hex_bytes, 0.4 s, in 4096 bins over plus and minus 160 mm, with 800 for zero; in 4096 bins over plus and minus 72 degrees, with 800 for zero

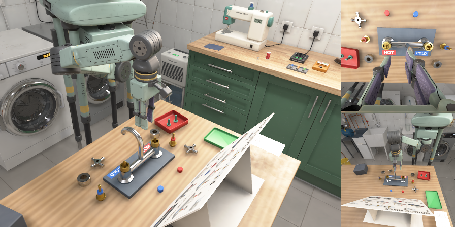R -50 491 680, 0 100 -1, -58 -1 -82, 32. Base. Camera 681, 3 56 83, 100 -6 0

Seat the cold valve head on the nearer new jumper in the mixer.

7CCC0386A800800800BC5800800800
